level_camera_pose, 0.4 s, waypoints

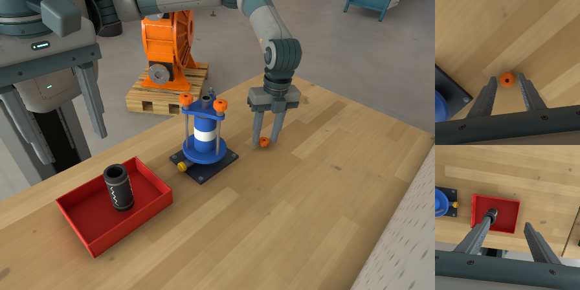R -204 276 310, 0 100 0, -70 0 -71, 74. L 167 515 619, 0 100 0, 98 0 22, 46. Camera 541, 3 66 75, 100 -5 0
R449569328500600500430500429074 L542629405500600500598500522046

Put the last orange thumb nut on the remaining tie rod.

L542630405500600500598500522006
